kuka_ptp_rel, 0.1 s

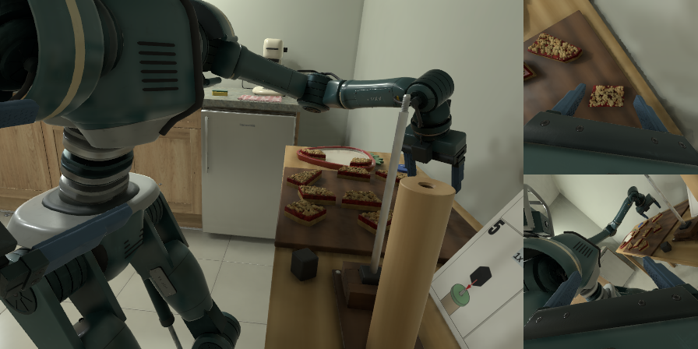R joints -32 24 60 129 -35 103 -21, 181 -292 221, 17 98 0, 79 -14 -60, 110. L joints 68 32 -66 83 -137 101 93, 585 250 76, 28 34 -90, 79 -62 1, 86. Torso joints 404. Base. Camera 397 -499 314, -23 91 -34, 96 26 5

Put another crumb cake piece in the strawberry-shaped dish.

L: PTP_REL {A1 -0.33, A2 -0.07, A3 -0.18, A4 -0.33, A5 -0.14, A6 -0.29, A7 -0.02}
